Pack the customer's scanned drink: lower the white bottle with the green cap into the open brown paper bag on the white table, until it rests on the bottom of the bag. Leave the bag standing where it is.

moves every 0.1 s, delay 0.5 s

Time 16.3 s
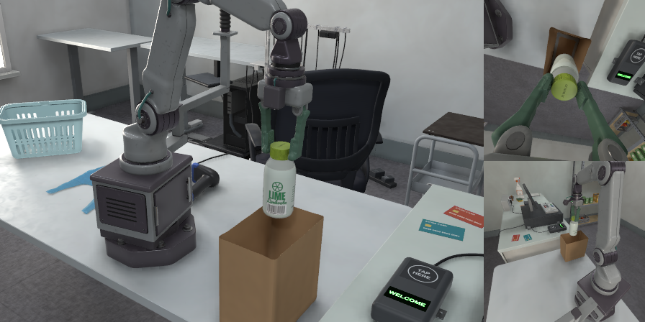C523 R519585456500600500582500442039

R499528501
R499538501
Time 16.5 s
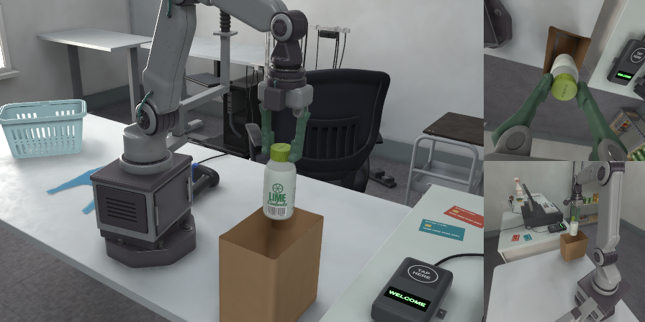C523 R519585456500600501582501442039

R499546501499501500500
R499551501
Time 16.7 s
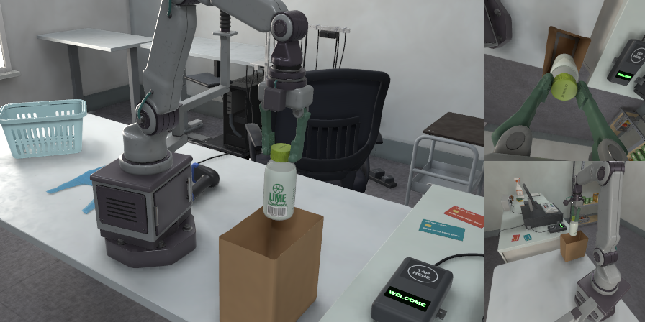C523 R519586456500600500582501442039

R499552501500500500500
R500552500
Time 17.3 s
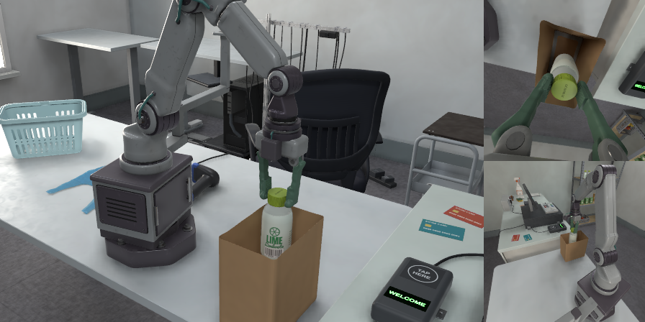C523 R518611456500600500581500442039

R500521500
R500513500
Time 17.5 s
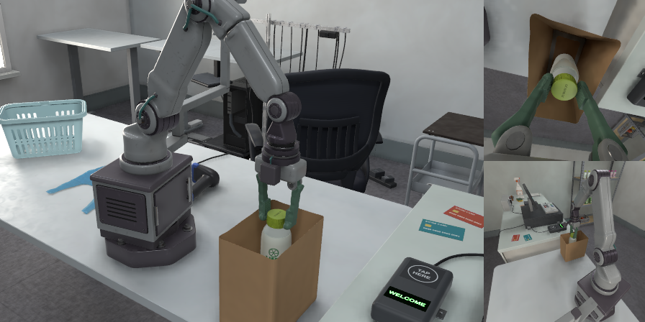C523 R518623456500600500581500442039

R500508500
R500505500
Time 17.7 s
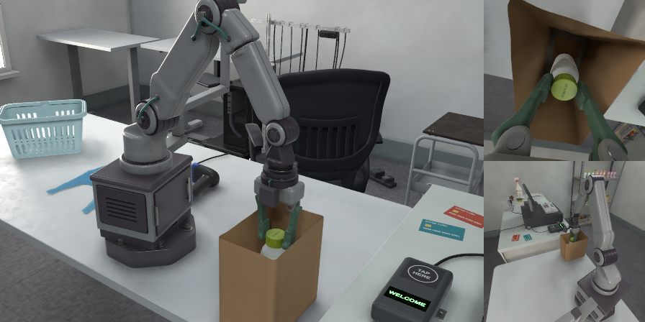C523 R518634456500600500581500442039

hold
hold
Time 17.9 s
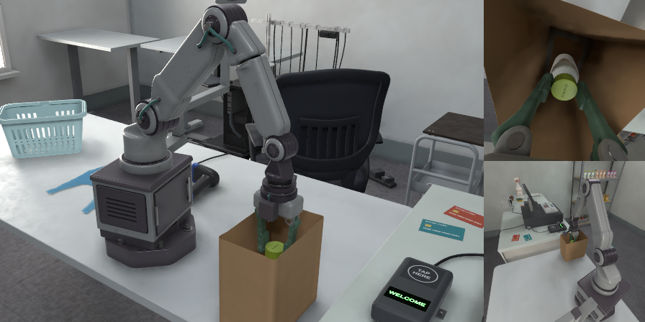C523 R518640456500600500581500442039

R500503500500500500523
hold
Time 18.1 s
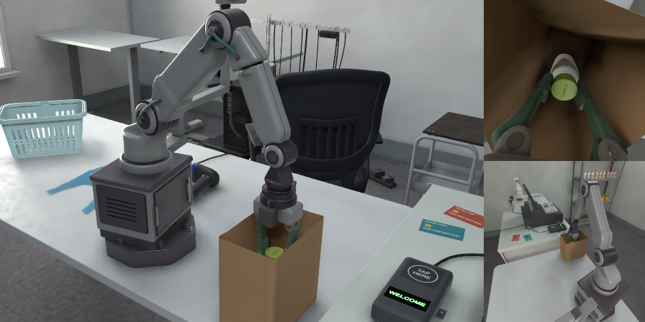C523 R518642456500600500581500442039

hold
hold
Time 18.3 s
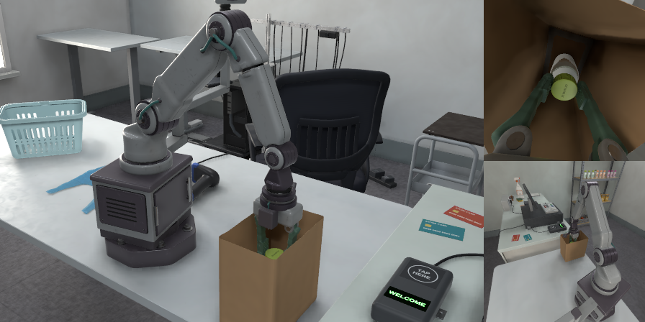C523 R518643456500600500581500442039

hold
hold
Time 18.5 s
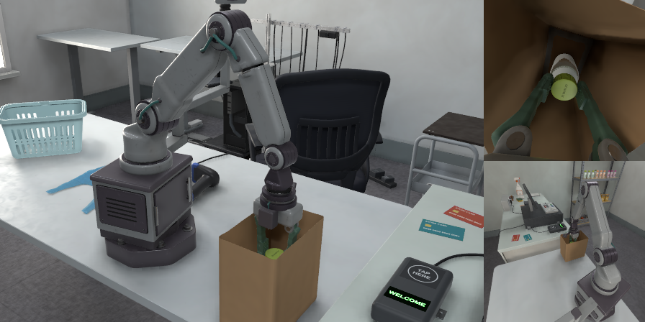C523 R518643456500600500581500442039

R500498500
R500496500
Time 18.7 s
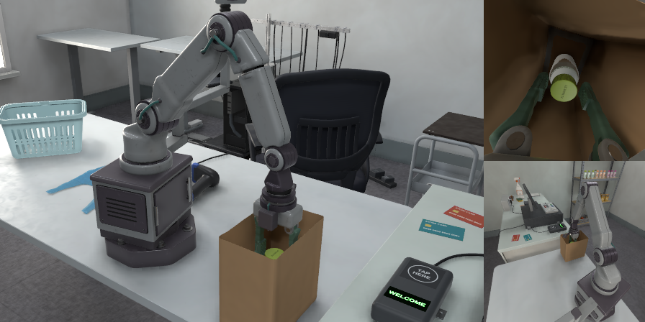C523 R518644456500600500581500442054

R500491500
R500483500
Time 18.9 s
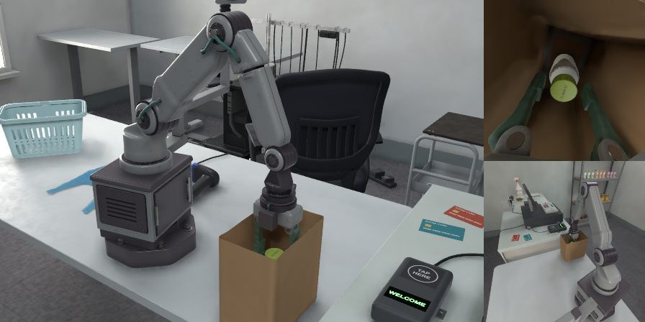C523 R518644456500600500581500442062

R500472500
R500460500
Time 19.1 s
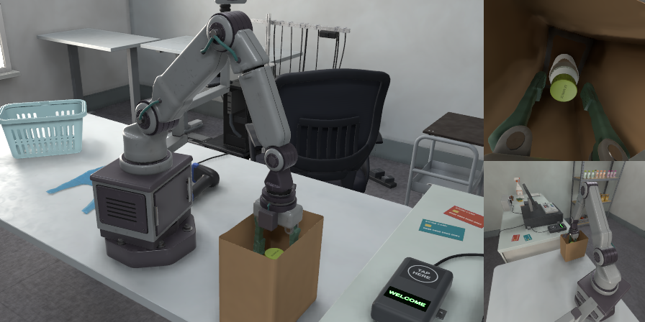C523 R518644456500600500581500442062

R500451500
R501447500
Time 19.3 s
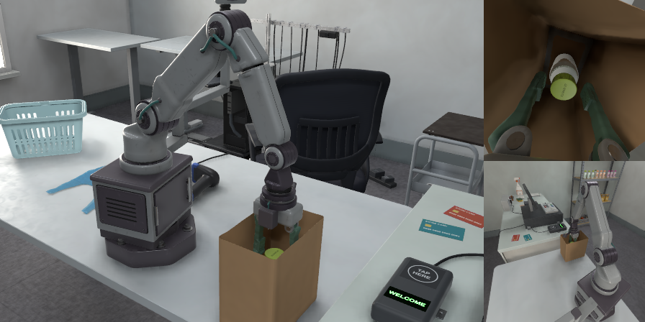C523 R518642456500600500581500442062

R501448500500500500538
R500452500
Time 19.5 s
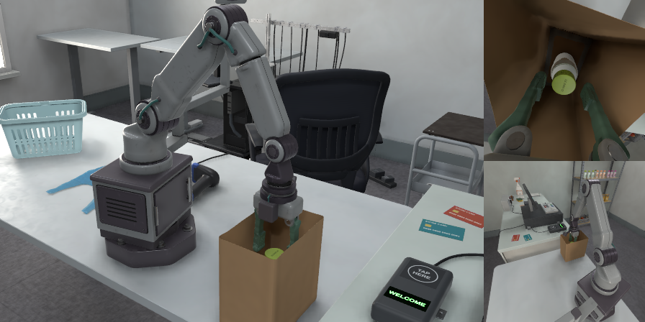C523 R518638456500600500581500442062

R500461500
R500473499
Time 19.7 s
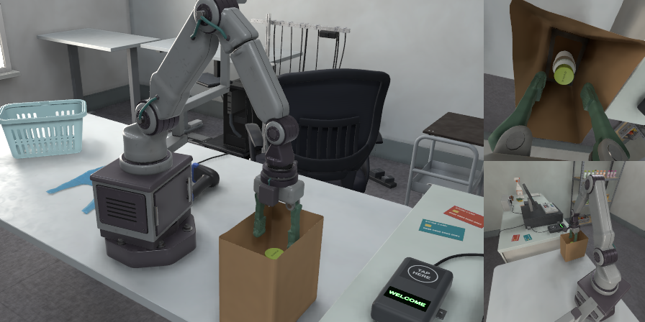C523 R518631456500600500581500442062

R500485499
hold
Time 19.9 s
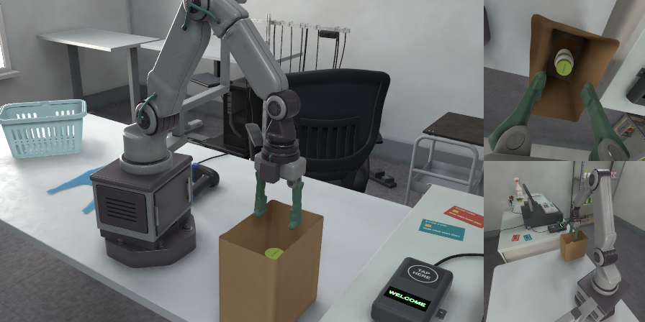C523 R518616456500600499581500442062

hold
hold
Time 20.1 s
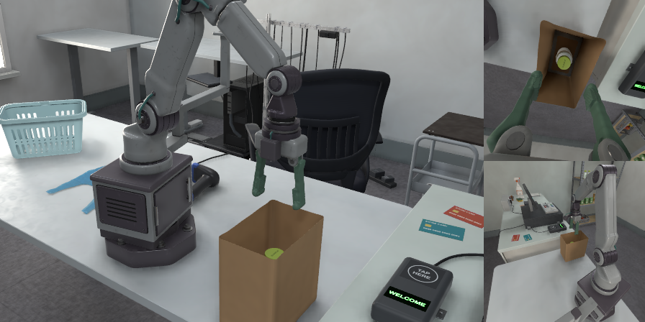C523 R518606456500600499581499442082

hold
hold
